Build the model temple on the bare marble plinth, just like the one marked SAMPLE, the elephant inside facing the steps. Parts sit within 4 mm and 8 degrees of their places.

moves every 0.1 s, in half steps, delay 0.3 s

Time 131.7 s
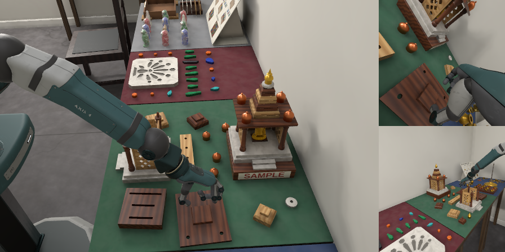C542 R500678368500597476599502511038t515511614i515583615m506544574e400574389

hold
R500500500
hold
hold
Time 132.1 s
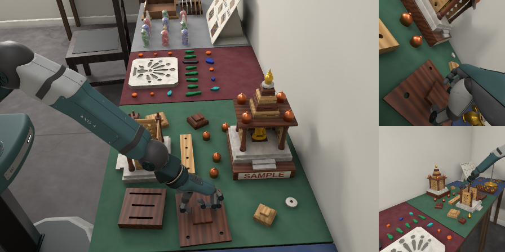C542 R500685368502597476599501511038t515511614i515583615m506544574e403578388

hold
R498500499
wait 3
R502506496
R501512494499502497500
R500520496
R498526499500500500500
R500520500
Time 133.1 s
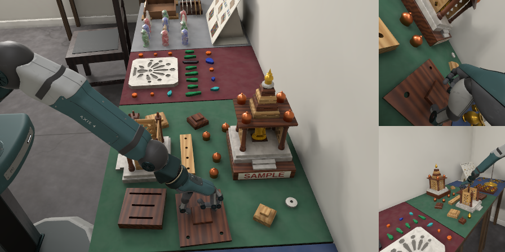C542 R500685368502597476599501511038t515511614i515583615m506544574e404578388

hold
hold
Rt501505493i501495493
hold
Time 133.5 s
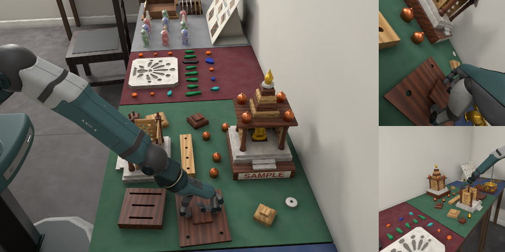C542 R500687367503597475599500510038t515511614i515584615m506544574e405579388

Rt501505495i501494495
Rt500500501i500498499
Rt500506501i501492499m500500499
Rt501512499i502486497m500500497
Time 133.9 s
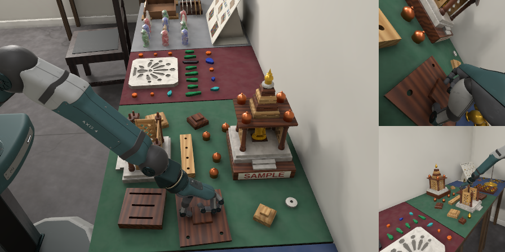C542 R500689367502597476599500510033t515514609i515580609m506544574e405580387

Rt502518497i503483495
Rm500500497
Ri503484494m500500497
Rm500500497
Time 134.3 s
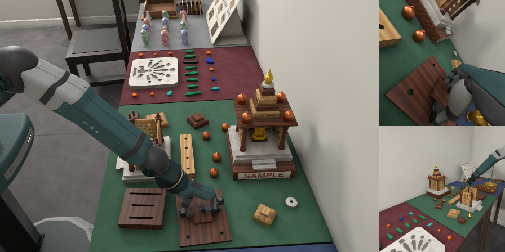C542 R500689367502597476599500510031t515515608i516578608m506544572e405580387

Rm500500497
hold
Rm500500497
R498504504503502499500
R499502511507506499500m500500497
R499500511512512499500
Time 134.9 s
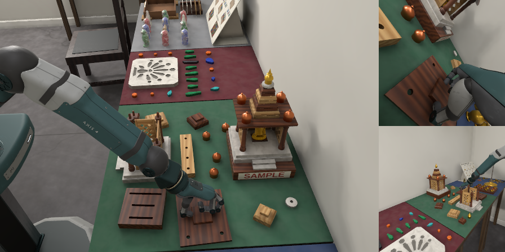C542 R500689367502597476599500510030t515515608i516578608m506544567e405580387

R500500504516520499500m500501498
R500500500521526500500
R501500498521528500500
R500500496522528498500
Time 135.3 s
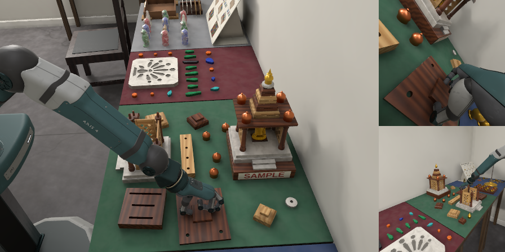C542 R500689369501598481600499504030t514515609i517578608m506544564e405580388

R500500496520530497500
R500500496521530495500
R500502496519530494500t504517496
R498502495520528492500
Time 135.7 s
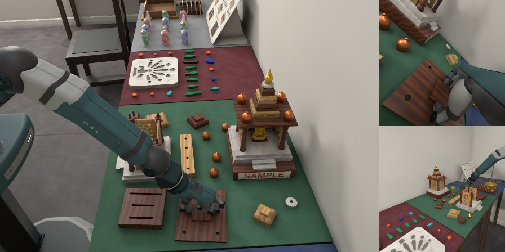C542 R500689369500600496599500484031t513516609i517578608m506545563e405580387

R498502495518528491500
R500502496512518495500
R499502497500500500500
R500502500492488502500
